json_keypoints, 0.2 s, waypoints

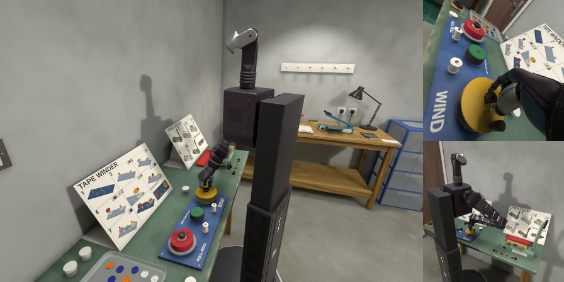R 183 98 80, -1 0 -100, 31 95 0, 12, tips 8 21 105, 18 53 105, 5 38 59, -8 35 51, -18 34 48. Base. Camera -344 758 686, 56 -74 -38, -80 -61 1
{"arm": {"points": [183.9, 98.0, 199.8, 178.1, 83.1, 79.8, 188.0, 113.1, 79.7], "thumb": [7.7, 20.9, 104.8], "index": [18.3, 52.8, 105.4], "middle": [5.2, 37.5, 59.3], "ring": [-8.1, 35.3, 51.4], "little": [-18.3, 33.7, 47.9]}, "base": [0.0, 0.0, 0.000]}

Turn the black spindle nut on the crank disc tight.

{"arm": {"points": [184.3, 97.9, 199.7, 180.3, 88.5, 79.7, 186.6, 107.5, 79.7], "thumb": [16.3, 35.3, 100.9], "index": [15.4, 40.2, 101.0], "middle": [5.2, 37.5, 58.9], "little": [-18.1, 33.7, 48.0]}, "base": [-0.1, 0.1, 0.000]}
